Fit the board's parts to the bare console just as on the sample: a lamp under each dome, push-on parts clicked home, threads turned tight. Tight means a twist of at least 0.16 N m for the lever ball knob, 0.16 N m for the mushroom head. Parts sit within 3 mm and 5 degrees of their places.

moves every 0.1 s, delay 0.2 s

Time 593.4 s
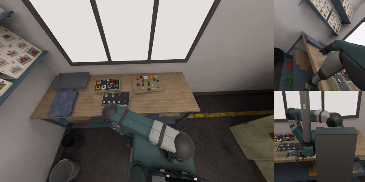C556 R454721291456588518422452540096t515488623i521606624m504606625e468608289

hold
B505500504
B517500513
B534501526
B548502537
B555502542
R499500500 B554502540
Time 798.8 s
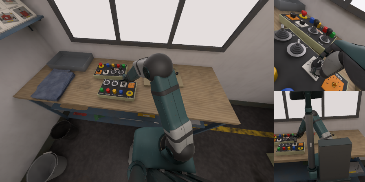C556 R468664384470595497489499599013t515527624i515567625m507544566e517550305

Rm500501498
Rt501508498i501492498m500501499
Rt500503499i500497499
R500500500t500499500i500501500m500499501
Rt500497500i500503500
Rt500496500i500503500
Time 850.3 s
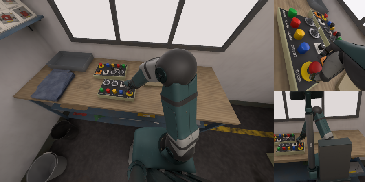C556 R480660361500600500450500587035t513510624i515577625m507544573e524537291

R513500470t502511500
R517499478500501500500t499504500
R512500500500503500500t497498500m499500501
R512501512500504500500t497496500
R517500511500505500500i499495500
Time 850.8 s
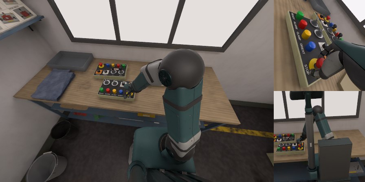C556 R482660353500600500450500586027t518521624i516581626m507544573e525535287

R521500505500505500500t499498500i499494500
R518501503499504500500i499491499
R504501517i500489499
R488500531i501489499
R484500521500498500500i500496500
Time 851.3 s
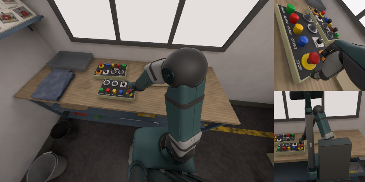C556 R489660357500600500456500590030t515517624i514581625m506544574e528535288

R489500499500497500500i500502500
R489499488501496500500
R484501490501496500500t506505500i500503500
R481501496500496500500t507506500
R484500497500497501500t507509500
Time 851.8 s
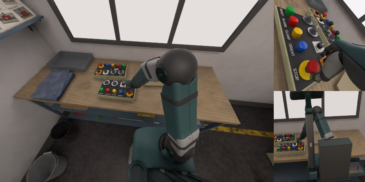C556 R481660361500600500451500587035t511511624i515576625m506544574e524537291

R498500483t505511500
R513500470t502510499
R517500479500501500500t499503500
R513500500500502500500t497498500
R512501512499504499500t497496500
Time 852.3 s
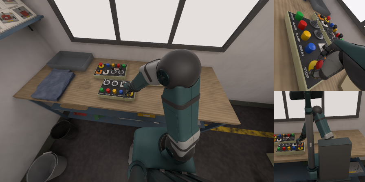C556 R482660353500600501450499586027t518520624i516580625m506544574e525535287

R518500511499505500500i498496500
R521500505500505500500i498494500
R518501503500504500500i499491500
R504501517i501489500
R488500531i501490499
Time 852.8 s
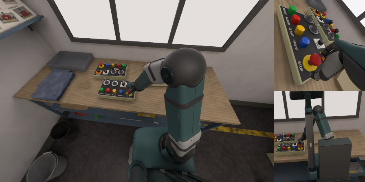C556 R489660357500600500456499590032t515516624i514582625m506544574e528535288

R484500521500499500500i501496500
R488500499500497500500i500502500
R488500488501496500500t503505500
R485501490500496500500t505506500
R482501496500496500500t506507500i500501500
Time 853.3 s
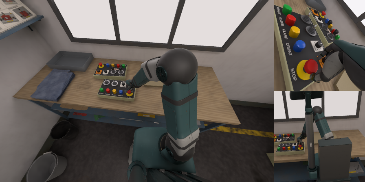C556 R483660363500600500454500589033t511512624i515575625m506544574e525537292

R484500500t506509500i500501500
R501500498500500501500t505511500
R518500493500503500500t502512500
R519500493500503500500t499510500
Rt497506500
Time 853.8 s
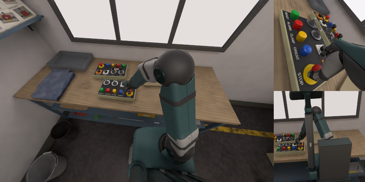C556 R480660360500600500451500587030t520515624i515577625m506544574e524538291

Rt497498500
Rt497496500
R500500498t497495500
R497500486500498500500
R494500477500496500500
